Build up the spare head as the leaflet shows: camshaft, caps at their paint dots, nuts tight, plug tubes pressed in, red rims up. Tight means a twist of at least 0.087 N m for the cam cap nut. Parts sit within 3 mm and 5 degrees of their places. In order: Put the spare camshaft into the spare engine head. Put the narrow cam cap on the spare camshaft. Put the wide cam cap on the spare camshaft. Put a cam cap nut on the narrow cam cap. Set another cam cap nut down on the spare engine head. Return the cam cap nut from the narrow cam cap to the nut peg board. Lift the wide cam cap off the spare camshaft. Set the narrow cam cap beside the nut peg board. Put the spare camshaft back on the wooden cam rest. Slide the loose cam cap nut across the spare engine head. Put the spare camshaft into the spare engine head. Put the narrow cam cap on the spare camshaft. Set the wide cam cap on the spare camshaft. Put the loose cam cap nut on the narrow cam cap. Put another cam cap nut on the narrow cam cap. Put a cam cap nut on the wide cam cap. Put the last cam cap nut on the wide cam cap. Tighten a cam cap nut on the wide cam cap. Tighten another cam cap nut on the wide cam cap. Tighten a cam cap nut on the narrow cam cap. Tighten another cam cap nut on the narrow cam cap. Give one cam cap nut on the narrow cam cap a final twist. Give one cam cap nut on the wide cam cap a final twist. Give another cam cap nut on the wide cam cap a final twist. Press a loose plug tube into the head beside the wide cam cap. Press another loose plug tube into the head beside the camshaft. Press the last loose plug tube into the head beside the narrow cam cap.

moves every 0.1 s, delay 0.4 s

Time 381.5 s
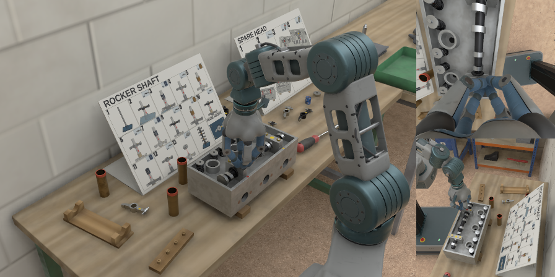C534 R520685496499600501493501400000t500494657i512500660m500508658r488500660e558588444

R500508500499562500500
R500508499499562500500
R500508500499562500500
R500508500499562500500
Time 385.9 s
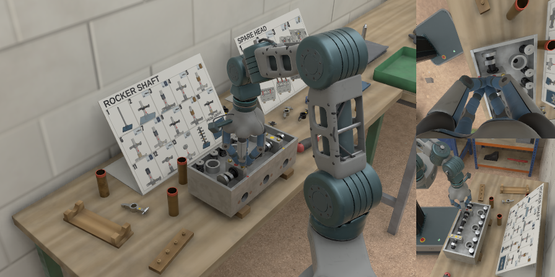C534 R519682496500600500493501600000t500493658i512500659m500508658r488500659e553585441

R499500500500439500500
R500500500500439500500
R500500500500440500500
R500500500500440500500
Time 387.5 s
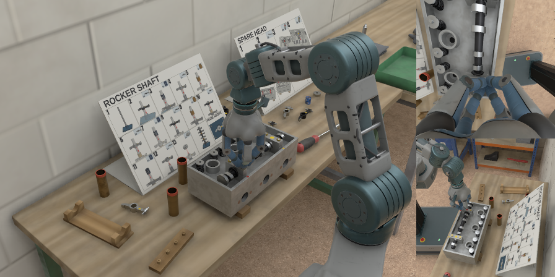C534 R519685496500600501515501401000t500493658i512500659m500508658r488500659e559589444

R500508500499562500500e497502503
R500508500499562500500
R501508500499562500500
R500508500499562500500
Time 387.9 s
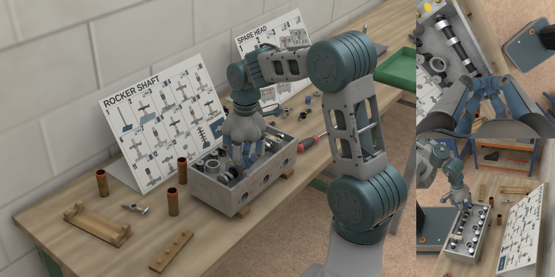C534 R519685496500600501441501419000t500493658i512500659m500509658r488500660e557588444

R500508499499562500500
R500508499499562500500
R500508499499562500500
R500508500499562500500e496501503
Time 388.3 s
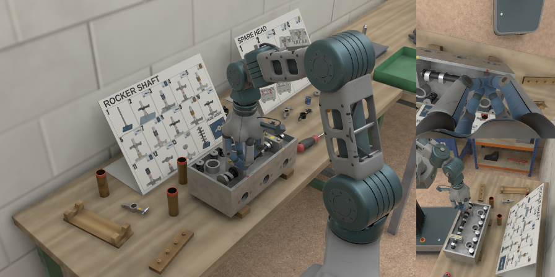C534 R519685496500600501400500496000t500492658i512500659m500507658r488500660e556587443

R500508500499561500500
R500508500499561500500
R500508500499562500500
R500508500499562500500
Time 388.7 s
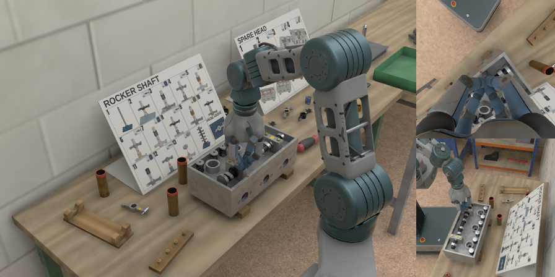C534 R520685496500600500444500583000t500492658i512500659m500507658r488500660e555586443

R500508500500562500500
R500508500500562500500e495499500
R500508500500562500500e496500501
R500507500499562500500
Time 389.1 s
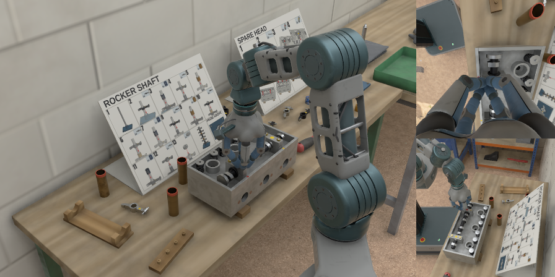C534 R520685496500600500518500598000t500492658i512500659m500507658r488500660e552586442

R500507500499562500500
R500507500500562500500
R500507500500562499500
R500507500500562499500
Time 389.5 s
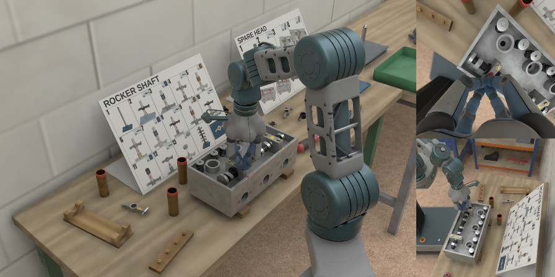C534 R520685496499600500588501547000t500492658i512500659m500507658r489500660e551585441

R500507500500562500500e492500500
R500507500500558500500e493500501
R500507500499537500500
R500507500499515500500
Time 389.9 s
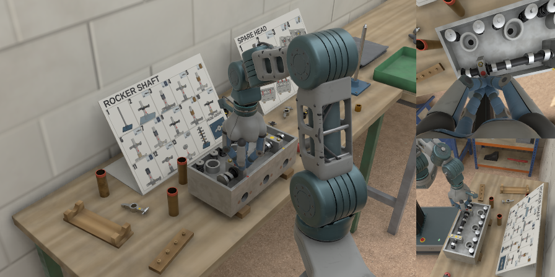C534 R519685496499600501592501460000t500493657i511500659m500508658r489500659e547584439

hold
Rm500491495
R500506500
R500499500
